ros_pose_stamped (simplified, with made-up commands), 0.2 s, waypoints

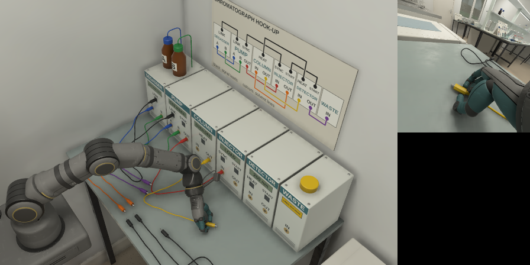R 517 -283 -2, 28 -38 -88, -80 -60 0, 10, tips 14 24 91, 15 55 92, 6 37 62. Base. Camera 21 -898 1163, 44 59 -68, 79 -61 -1
pose: {position: {x: 0.5165, y: -0.2831, z: -0.0017}, orientation: {x: 0.867, y: -0.437, z: 0.216, w: 0.108}}
gripper: {position: 0.0098}
thumb: {thumb_x: 0.0145, thumb_y: 0.0236, thumb_z: 0.0905}
index: {index_x: 0.0146, index_y: 0.0551, index_z: 0.0916}
middle: {middle_x: 0.0056, middle_y: 0.0368, middle_z: 0.0619}
base: {forward: 0.0000, left: 0.0000, turn_left: 0.000}

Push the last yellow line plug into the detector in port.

pose: {position: {x: 0.5168, y: -0.2835, z: -0.0032}, orientation: {x: 0.869, y: -0.431, z: 0.216, w: 0.106}}
gripper: {position: 0.0032}
thumb: {thumb_x: 0.0145, thumb_y: 0.0286, thumb_z: 0.0905}
index: {index_x: 0.0146, index_y: 0.0501, index_z: 0.0916}
middle: {middle_x: 0.0056, middle_y: 0.0370, middle_z: 0.0605}
base: {forward: 0.0008, left: 0.0002, turn_left: 0.000}
